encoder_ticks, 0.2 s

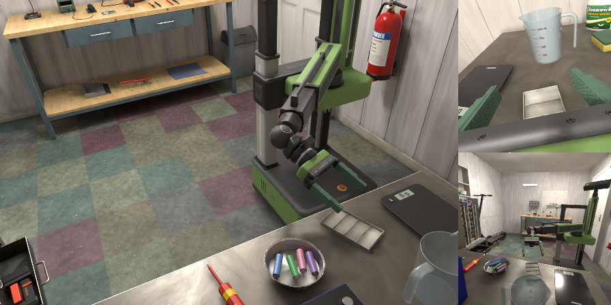R joints 49 153 68 -70 98, 716 -429 834, 88 31 -35, 33 -94 0, 110. Torso joints 425. Camera 1243 -987 1502, -76 31 -58, 42 91 -6
2607,153,2820,1251,3160,110,425

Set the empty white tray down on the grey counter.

2612,151,2848,1248,3150,110,425
